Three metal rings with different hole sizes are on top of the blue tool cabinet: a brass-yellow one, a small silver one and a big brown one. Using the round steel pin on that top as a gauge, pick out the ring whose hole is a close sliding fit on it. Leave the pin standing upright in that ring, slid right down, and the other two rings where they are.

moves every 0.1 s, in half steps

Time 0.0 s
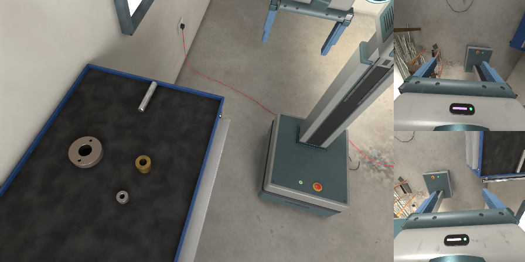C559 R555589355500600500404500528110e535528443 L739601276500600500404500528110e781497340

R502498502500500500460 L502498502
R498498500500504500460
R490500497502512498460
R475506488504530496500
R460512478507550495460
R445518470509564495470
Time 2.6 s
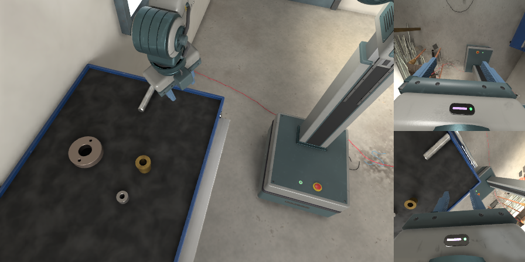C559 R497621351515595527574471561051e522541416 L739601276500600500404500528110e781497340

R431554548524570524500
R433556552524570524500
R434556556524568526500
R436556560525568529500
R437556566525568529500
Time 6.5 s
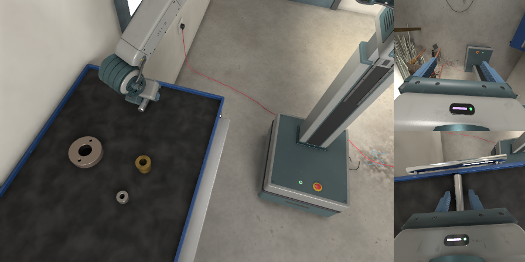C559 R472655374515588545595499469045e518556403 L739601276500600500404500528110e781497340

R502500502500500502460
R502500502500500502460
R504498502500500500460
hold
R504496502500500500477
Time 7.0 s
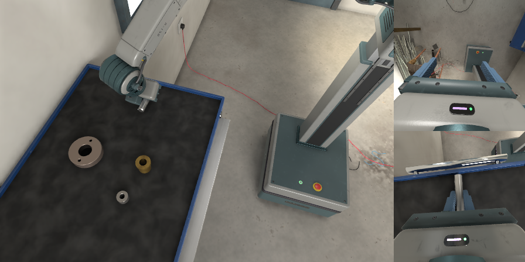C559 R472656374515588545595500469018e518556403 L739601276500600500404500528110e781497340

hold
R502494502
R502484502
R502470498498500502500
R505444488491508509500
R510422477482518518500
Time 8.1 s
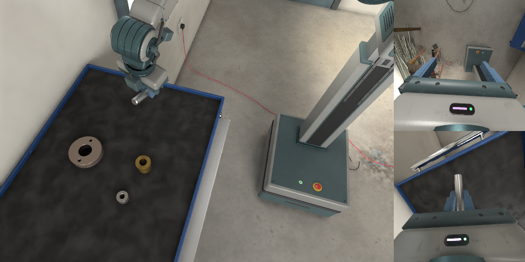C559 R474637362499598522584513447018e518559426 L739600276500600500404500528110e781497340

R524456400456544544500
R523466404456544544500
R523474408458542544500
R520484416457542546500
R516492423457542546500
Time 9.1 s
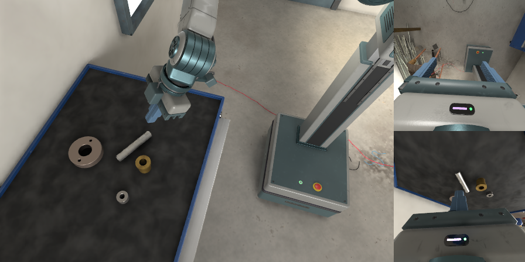C559 R478631337458590493546515412000e519557427 L739601275500600500404500528110e781497340

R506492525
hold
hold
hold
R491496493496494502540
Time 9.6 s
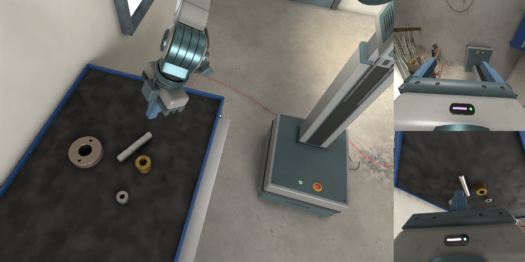C559 R478631339463593494551515415000e518559428 L739601276500600500404500528110e781497340

R477494486492488501540
R460494476484478502540
R453498469480472502540
R453508465476466502527
R461518468476464502500
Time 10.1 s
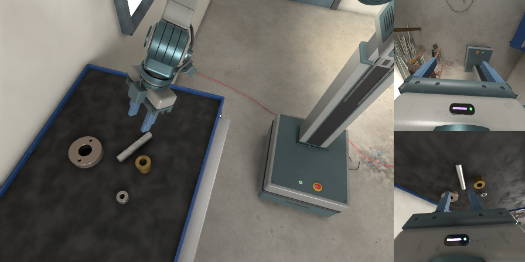C559 R471631334464591480562508422044e518563430 L739600276500600500404500528110e781497340

R470536473478468502500
R480554480482474502500
R487572489488482503500
R492582495
R496580498
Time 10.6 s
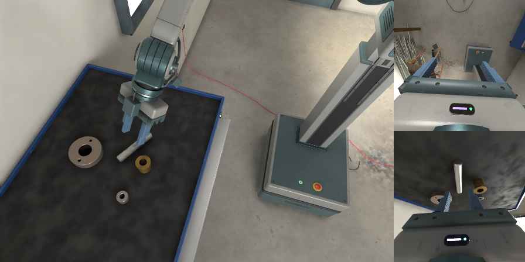C559 R466644330468588464575500433044e517570431 L739600276500600500404500528110e781497340

R498572500
R502556500
R504542502
R504524504
R502512504
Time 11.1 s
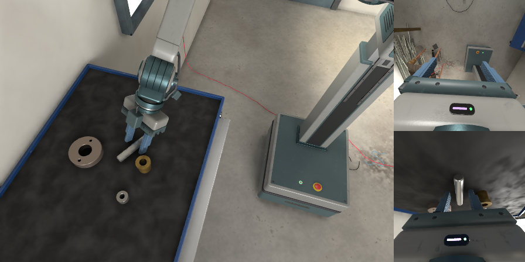C559 R466655330468587464575500434044e517562422 L739601276500600500404500528110e781497340

R502502504
hold
hold
R498496498
R495496493500500500460
R495496491500500500460
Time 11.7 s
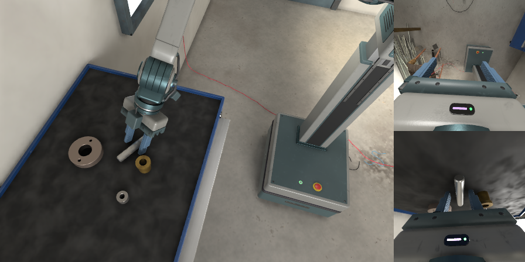C559 R465655329468587464575500434044e517561420 L739600276500600500404500528110e781497340

R499496494500500500460
hold
R502496502500500500464
hold
R502494504
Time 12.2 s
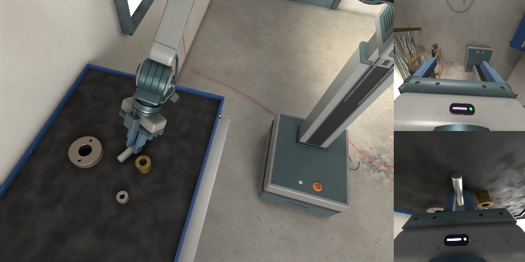C559 R465655328468587464575500434018e517559417 L739601276500600500404500528110e781497340

R504484502
R504472500502498502500
R506452499508488505500
R510438499515476510500
R512428497525462514500
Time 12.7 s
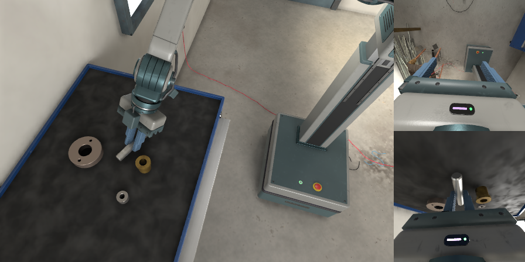C559 R465651328468588465578504437018e517559420 L739601276500600500404500528110e781497340

R515428495530450519500
R515434493534444521500
R517442494536442522500
R515448491538442522500
R515454491538442524500
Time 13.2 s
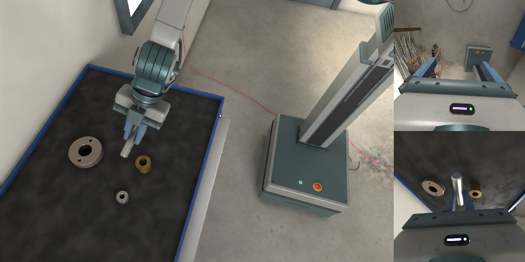C559 R467639327467591474592526472018e519550416 L739601276500600500404500528110e781497340

R515460491538442524500
R517466490536442522500
R517470490536442522500
R517472488536442522500
R515476487536442522500
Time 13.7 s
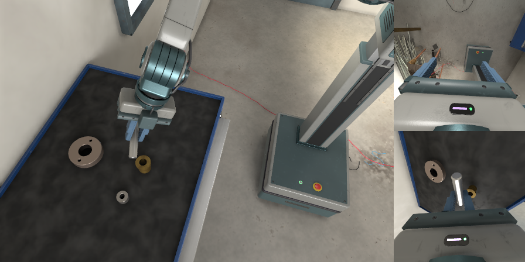C559 R470633324462591483590541517018e522542409 L739601276500600500404500528110e781497340

R513480487536444522500
R513482487536444522500
R514486485536442524500
R512488485538442524500
R511492487538442524500
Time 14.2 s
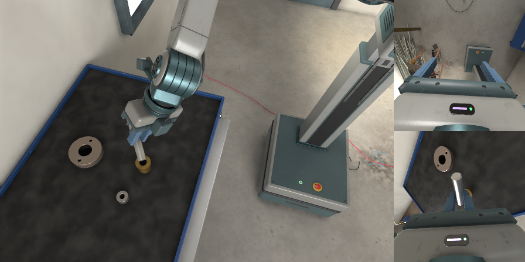C559 R471631321455588488571544555018e525536401 L739601276500600500404500528110e781497340

R509494487536442522500
R509496487536442522500
R507498489536442522500
R507500491536442522500
R505502492536442522500
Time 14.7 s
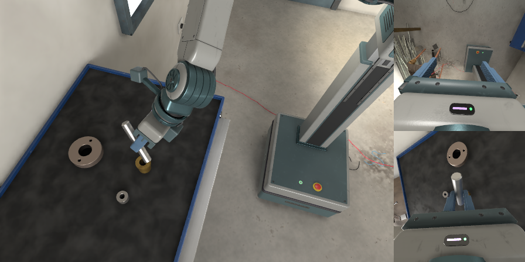C559 R473631318445583490532532589018e527534395 L739601276500600500404500528110e781497341

R503502492536442522500
R501504492536442524500
R499504492536444524500
R499506494532450521500
R498504496527458517500
